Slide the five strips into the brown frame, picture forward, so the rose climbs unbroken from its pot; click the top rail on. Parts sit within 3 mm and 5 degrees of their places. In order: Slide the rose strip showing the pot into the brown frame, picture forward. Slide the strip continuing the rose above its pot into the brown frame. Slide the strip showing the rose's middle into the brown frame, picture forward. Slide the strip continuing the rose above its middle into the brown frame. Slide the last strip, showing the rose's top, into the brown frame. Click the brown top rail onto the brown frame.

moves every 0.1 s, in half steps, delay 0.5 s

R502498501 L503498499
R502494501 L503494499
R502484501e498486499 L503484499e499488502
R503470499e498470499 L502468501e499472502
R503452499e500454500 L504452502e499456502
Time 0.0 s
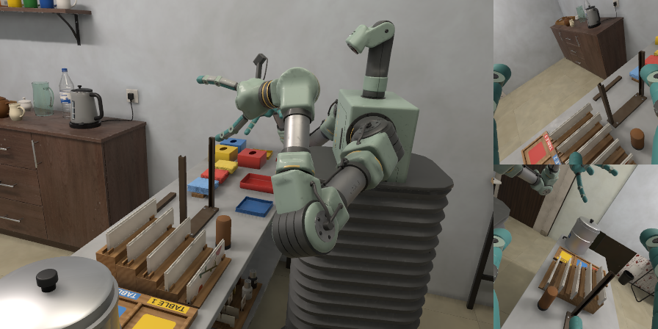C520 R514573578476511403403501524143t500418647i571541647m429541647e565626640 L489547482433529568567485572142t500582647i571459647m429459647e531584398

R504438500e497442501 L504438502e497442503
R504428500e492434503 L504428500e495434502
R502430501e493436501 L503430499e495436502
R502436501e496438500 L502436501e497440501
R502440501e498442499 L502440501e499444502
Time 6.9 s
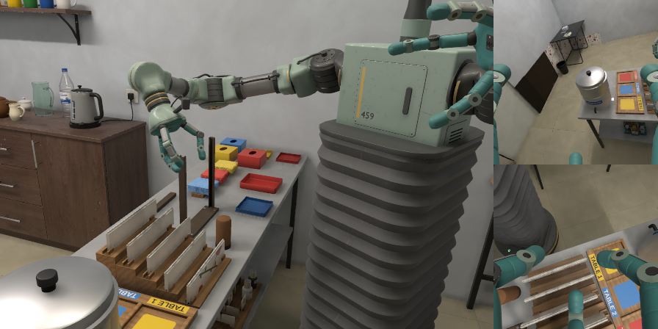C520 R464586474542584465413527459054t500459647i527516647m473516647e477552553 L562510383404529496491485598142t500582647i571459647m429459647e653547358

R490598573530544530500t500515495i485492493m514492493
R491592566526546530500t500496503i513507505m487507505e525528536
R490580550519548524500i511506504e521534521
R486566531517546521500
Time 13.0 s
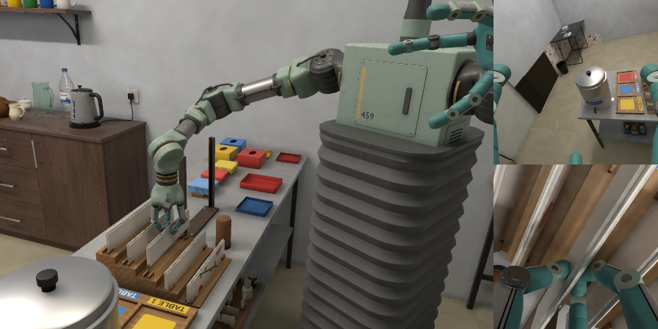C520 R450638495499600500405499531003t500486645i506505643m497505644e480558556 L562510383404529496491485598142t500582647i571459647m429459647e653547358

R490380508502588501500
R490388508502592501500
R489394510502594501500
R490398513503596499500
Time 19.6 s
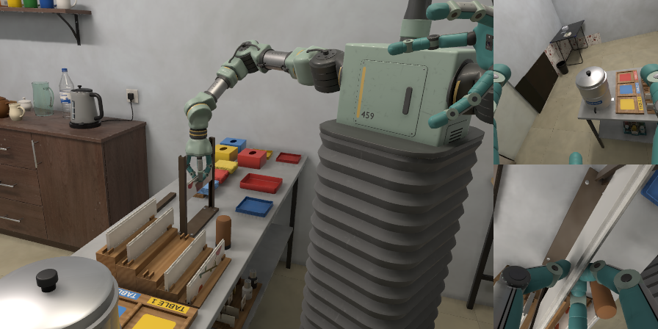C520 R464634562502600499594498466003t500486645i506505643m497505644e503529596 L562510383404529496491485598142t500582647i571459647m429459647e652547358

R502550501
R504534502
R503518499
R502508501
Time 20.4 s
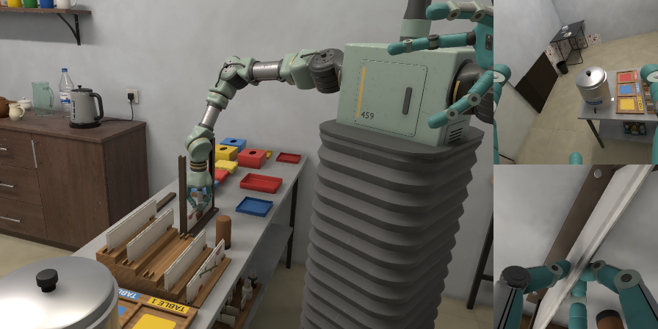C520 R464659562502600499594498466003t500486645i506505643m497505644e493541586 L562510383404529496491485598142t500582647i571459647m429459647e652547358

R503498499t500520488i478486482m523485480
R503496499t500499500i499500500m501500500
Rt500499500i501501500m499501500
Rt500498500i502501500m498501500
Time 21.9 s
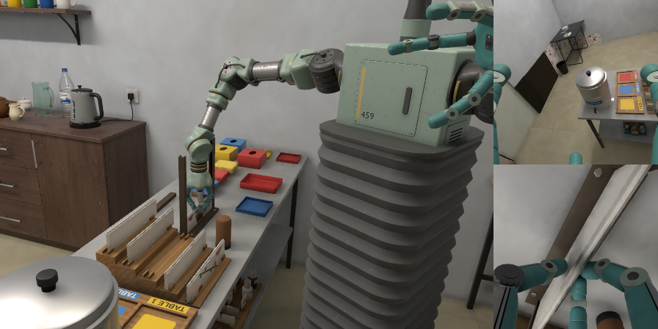C520 R464657562501600499594498466021t500478645i514510644m488510645e494539587 L561510383404529496491485598142t500582647i571459647m429459647e652547358

R503332495
R501332494
R501336494
R499354488498492499500
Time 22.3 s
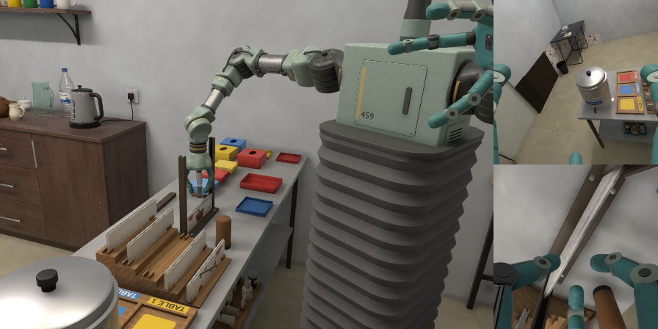C520 R464635561501600499594499466039t500472646i523514646m477514646e503529597 L562510383404529496491485598142t500582647i571459647m429459647e652547358

R493378481498484499500
R486406469500468500500
R476428456500450500500
R466450440500430500500
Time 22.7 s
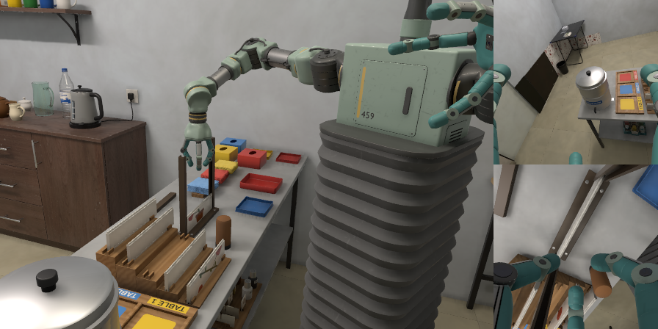C520 R463609560501600499594499466039t500472646i524514646m476514646e513523603 L562510383404529496491485598142t500582647i571459647m429459647e652547358

R459468428500416500500
R457484423499410502500
R457492423499408502500
R458496423499406502500
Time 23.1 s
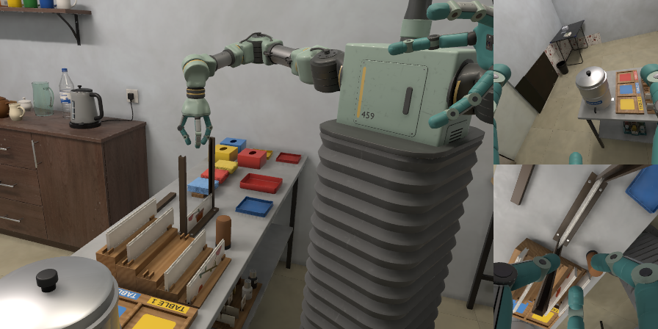C520 R461592556501600499598499480039t500472646i524514646m476514646e513520603 L562510383404529496491485598142t500582647i571459647m429459647e652547358

R458496423499406502500
R457498421499406502500
R456500420497404501500
R455504422497402501500e440536430
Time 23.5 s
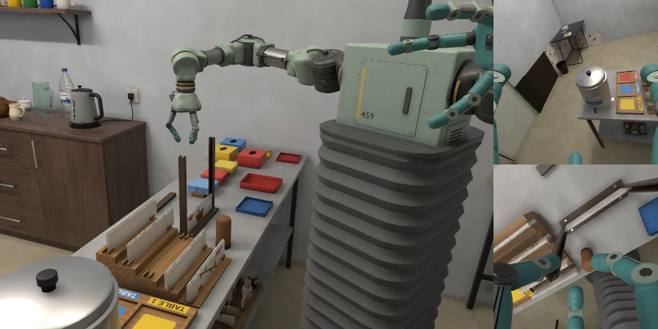C520 R454588545501600499597499526039t500472646i524514646m476514646e503524596 L561510383404529496491485598142t500582647i571459647m429459647e652547358

R455510426499402502500
R457516431498402504500
R457524436498404504500
R459532441499406502500
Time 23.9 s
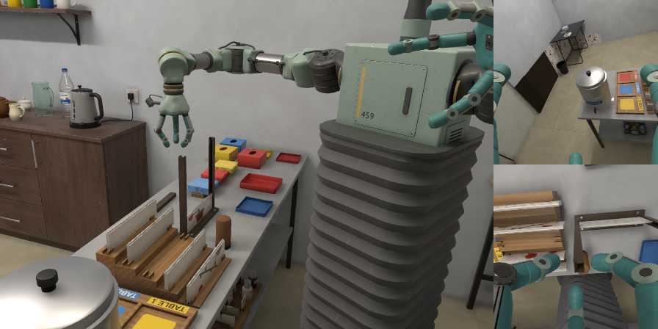C520 R447589532501600499571500570039t500472646i524514646m476514646e493531586 L562510383404529496491485598142t500582647i571459647m429459647e652547358

R461538447499408502500
R463546452501408503500
R465552457499410502500
R466560464499412502500
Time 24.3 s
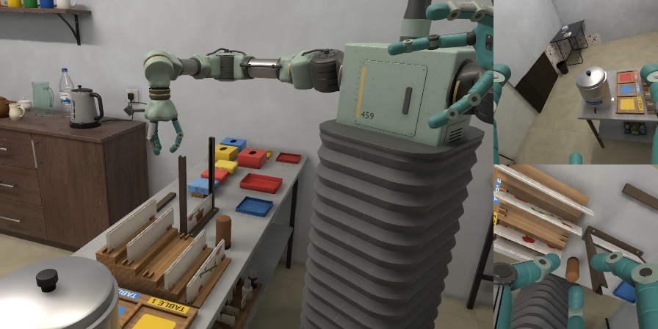C520 R440591521501600499526501597039t500472646i524514646m476514646e485535576 L562510383404529496491485598142t500582647i571459647m429459647e653547358

R466566469499414502500
R466576473499414502500
R465582475499412502500
R466582478499416502500
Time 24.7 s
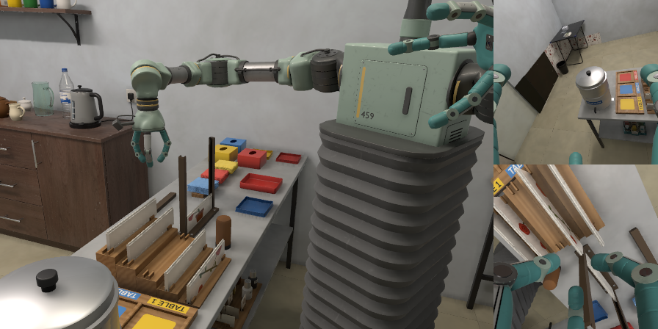C520 R433598513501600499476501597039t500472646i524514646m476514646e480538566 L562510383404529496491485598142t500582647i571459647m429459647e653547358

R470576479499422502500
R474564484499434502500
R482550487499446502500
R488536492501460503500
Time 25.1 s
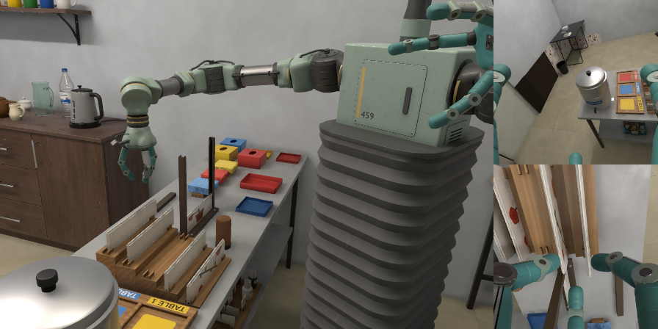C520 R427610508502600499434501575039t500472646i524514646m476514646e477543558 L562510383404529496491485598142t500582647i571459647m429459647e653547358

R492524494501472503500
R495514496499482502500
R499508497499488502500
hold
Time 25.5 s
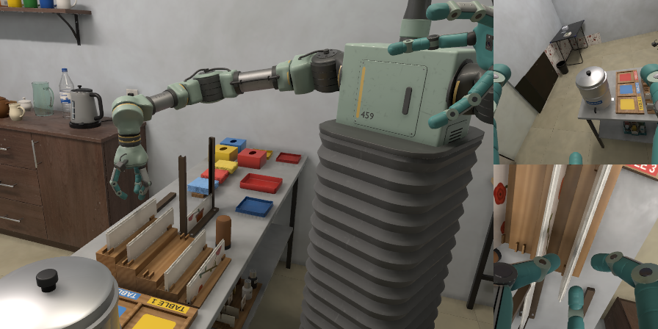C520 R422622505501600500411501545039t500472646i524514646m476514646e475548550 L562510383404529496491485598142t500582647i571459647m429459647e653547358

hold
R502498501
hold
hold
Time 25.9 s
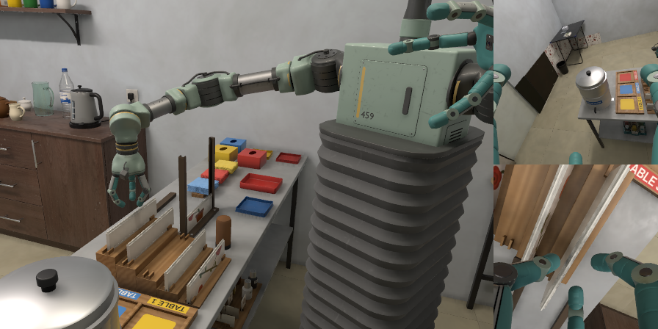C520 R421625504501600500406501533039t500472646i524514646m476514646e475549547 L562510383404529496491485598142t500582647i571459647m429459647e653547358

hold
R503516499t500505500i497498500m504498500
R503534499
R504548500i497498500m504498500
R504550500t500505500i497498500m504497500
R504546502i497498500m504497500
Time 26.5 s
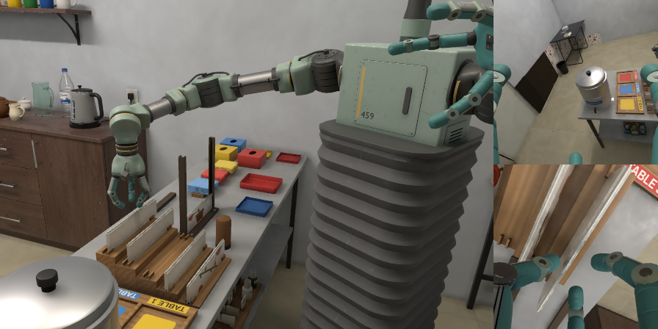C520 R421626504500600500405500532039t500472646i524514646m476514646e475550547 L562510383404529496491485598142t500582647i571459647m429459647e653547358

R502540501t500504500i497498500m504497500
R502528501t500505500i497498500m504498500
Ri497498500m504498500
Rt500505500i496498500m504498500
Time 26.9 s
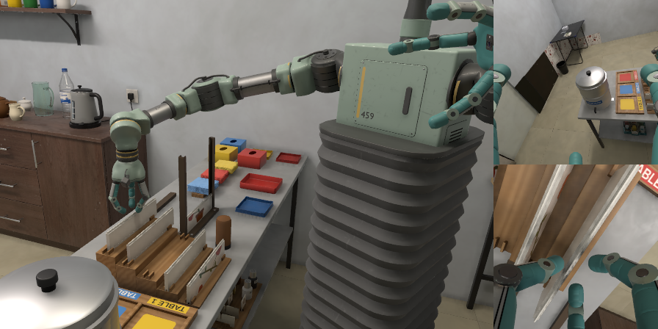C520 R421632504500600500405500532030t500478646i520512646m480512647e475553545 L562510383404529496491485598142t500582647i571459647m429459647e653547358

Rt500505500m504497500
Rt500499500i496498500m500499500
Ri496498500
Ri498499500
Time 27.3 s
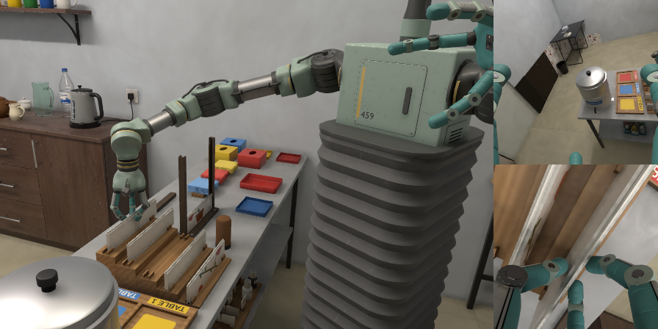C520 R421638504500600500405500532020t500484646i517510646m485509647e475556543 L562510383404529496491485598142t500582647i571459647m429459647e653547358

Rt500518492i483490489m520488488
Rt500532480i468481471m536479469
Rt500540469i461476455m542475453
R502494501i467477462m534475459
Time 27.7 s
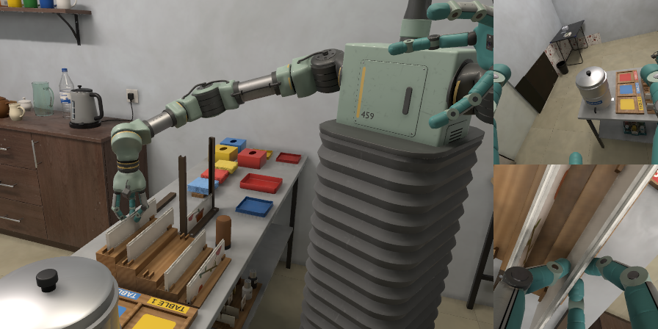C520 R421638504500600500405500532017t500484647i513508647m486508647e476556543 L562510383404529496491485598142t500582647i571459647m429459647e653547358

R502486501i467477461m535476458
R504472502t500537471
R504444502t500536471
R504416502
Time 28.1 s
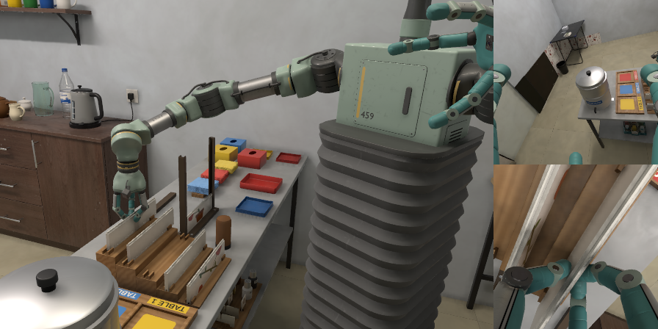C520 R421638504500600500405500532004t500487646i505507642m495507643e476556543 L562510383404529496491485598142t500582647i571459647m429459647e653547358

R504390500500502500500
R506378501501508498500
R512378499501520498500
R517384497501536498500
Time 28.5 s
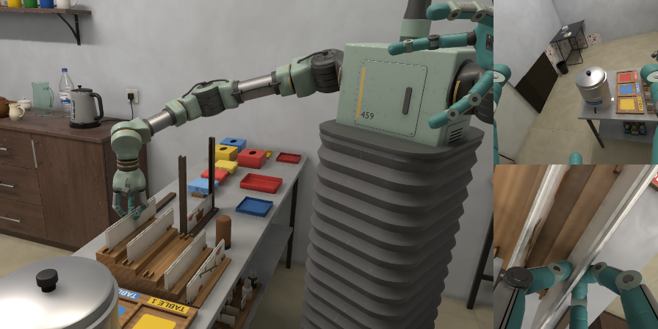C520 R421635504500600500405500532004t500488645i505507642m496507643e475554545 L562510383404529496491485598142t500582647i571459647m429459647e653547358

R526390497502556501500
R534394494502576501500
R538400494502588501500
R541408493501596498500
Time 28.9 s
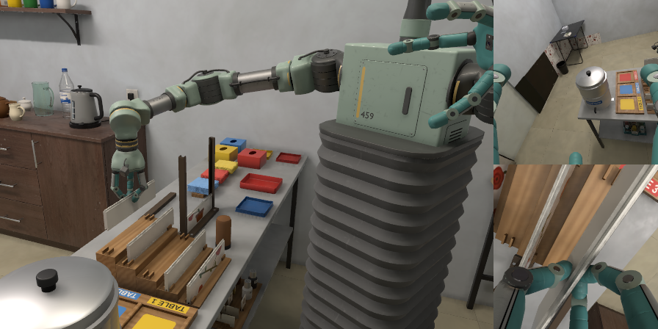C520 R421618504500600500406500535004t500488645i505507642m496507643e474545549 L562510383404529496491485598142t500582647i571459647m429459647e653547358

R542416495501600498500
R544420501503604499500
R545428508502604501500
R544436518502602501500
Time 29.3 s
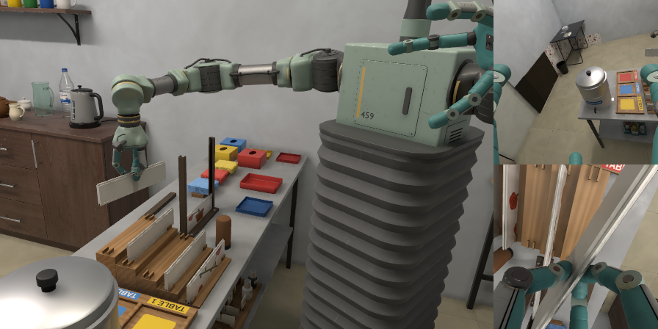C520 R426601503500600501425499566004t500488645i505507642m496507643e475538554 L562510383404529496491485598142t500582647i571459647m429459647e653547358

R546448530502598501500
R544456543502594501500
R545470556504588502500
R545480569504586502500
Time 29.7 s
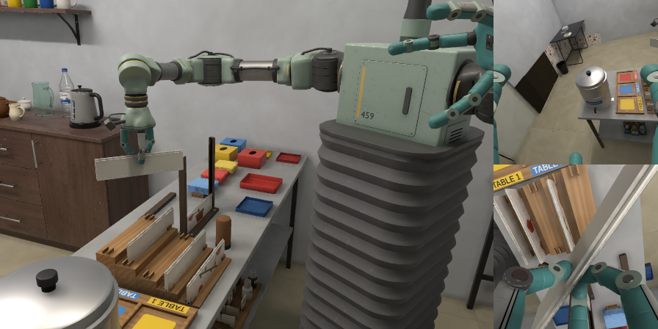C520 R432588502501600501470499596004t500488645i505507642m496507643e475534557 L562510383404529496491485598142t500582647i571459647m429459647e653547358

R547490584502586501500
R550496596502590501500
R552500606502592501500
R552502610504594502500
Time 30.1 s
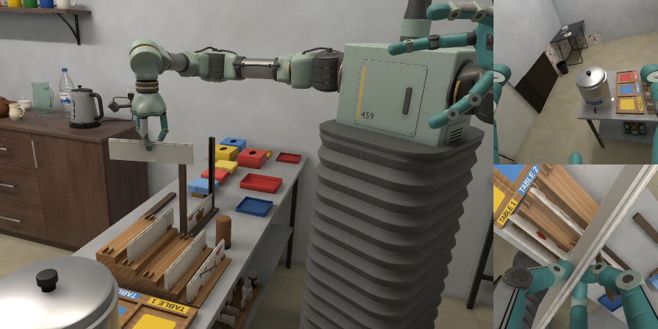C520 R439581508500600502522498598004t500488645i505507642m496507643e478533565 L562510383404529496491485598142t500582647i571459647m429459647e653547358

R554502611504594502500
R554502611503594503500
R555502609503594503500
R553502609503592503500
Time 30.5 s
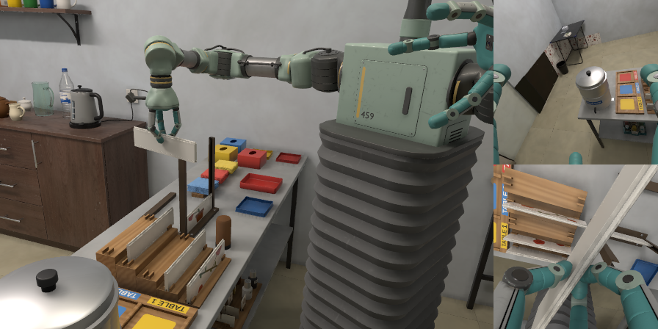C520 R446581522501600503565497576004t500488645i505507642m496507643e486531578 L562510383404529496491485598142t500582647i571459647m429459647e653547358

R551502603503588503500
R547502594504582502500
R540502580502568501500
R532500563502556501500
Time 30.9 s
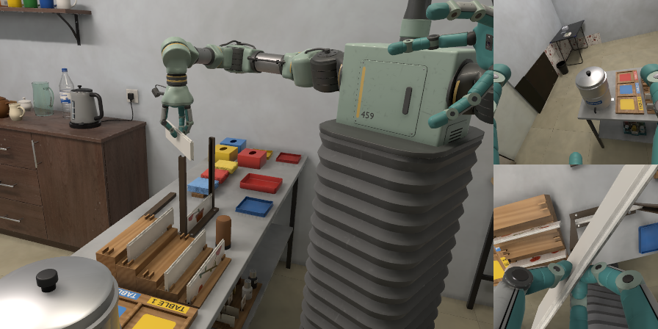C520 R454582540501600504594498535004t500488645i505507642m496507643e498527592 L562510383404529496491485598142t500582647i571459647m429459647e653547358

R525498547501540503500
R518498533502528501500
R512498521502518501500
R509498513
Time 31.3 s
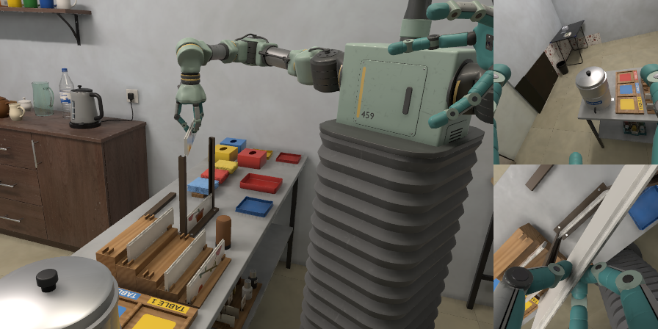C520 R461582555501600505599499490004t500488645i505507642m496507643e511521602 L562510383404529496491485598142t500582647i571459647m429459647e653547358

R506498507500506500500
hold
hold
hold
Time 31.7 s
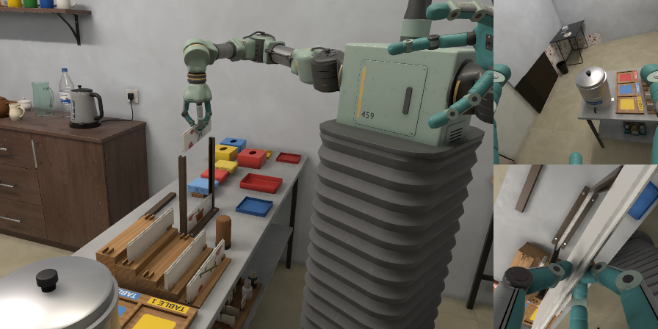C520 R464583562502600505596500471004t500488645i505507642m496507643e516520605 L562510383404529496491485598142t500582647i571459647m429459647e652547358

R502506501
R501516503499502502500
R501524503
R502528501
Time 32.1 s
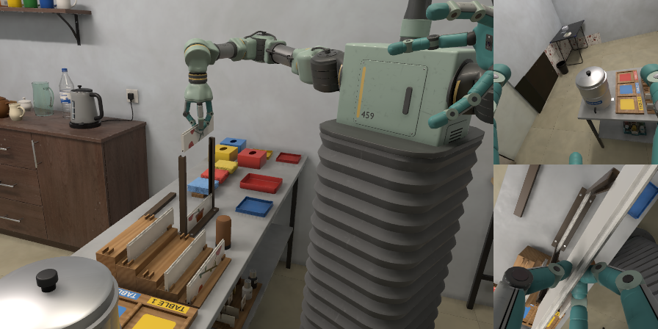C520 R464583563502600505595500469004t500488645i505507642m496507643e517519605 L562510383404529496491485598142t500582647i571459647m429459647e652547358

R503522499
R502514496
R501508494497500501500
R501504494
R502504496495500502500
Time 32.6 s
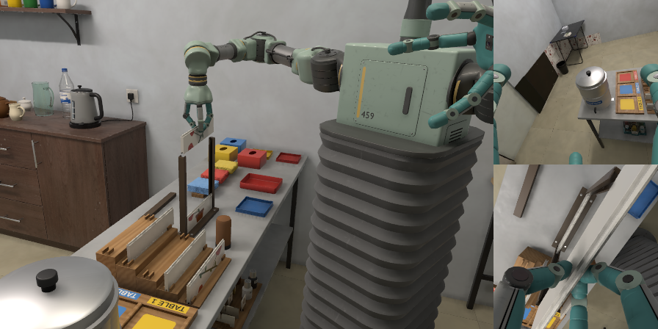C520 R464586563501600505595500468004t500488645i505507642m496507643e517520605 L562510383404529496491485598142t500582647i571459647m429459647e652547358

R504506502492500503500
R503512503492500503500
R505520504
R505534504
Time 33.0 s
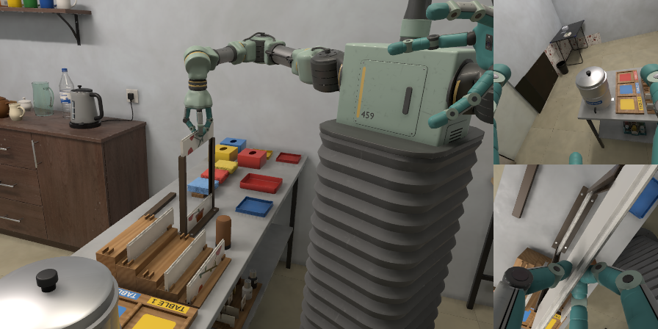C520 R464589562501600504595500468004t500488645i505507642m496507643e516521605 L562510383404529496491485598142t500582647i571459647m429459647e652547358

R503548503497500501500
R504570502e489516495
R504586502e484520492
R504598502e478524490
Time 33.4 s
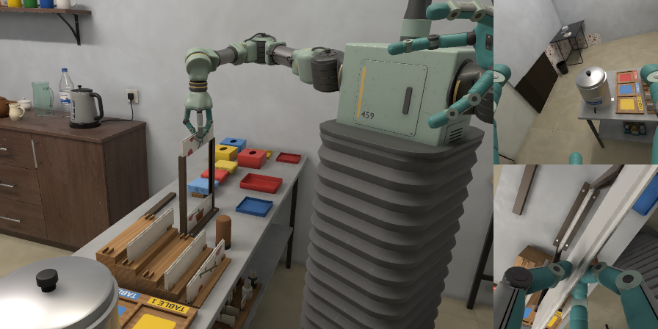C520 R464590562500600501595500468004t500488645i505507642m496507643e518521606 L562510383404529496491485598142t500582647i571459647m429459647e652547358

R504602502e470524484
R504604502e468524483
R504604502
R503604499
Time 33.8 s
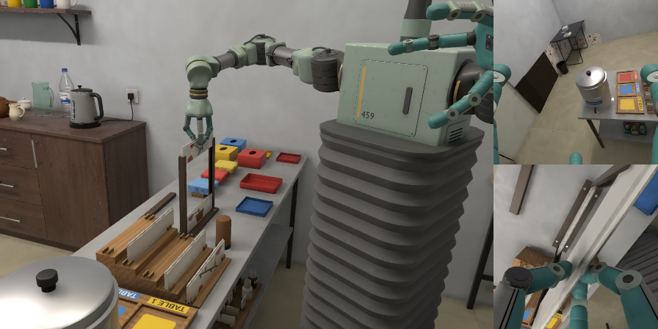C520 R464599563500600499595500468004t500488645i505507642m496507643e517523606 L562510383404529496491485598142t500582647i571459647m429459647e652547358

R503604499
R504604502
R504600502
R504584502
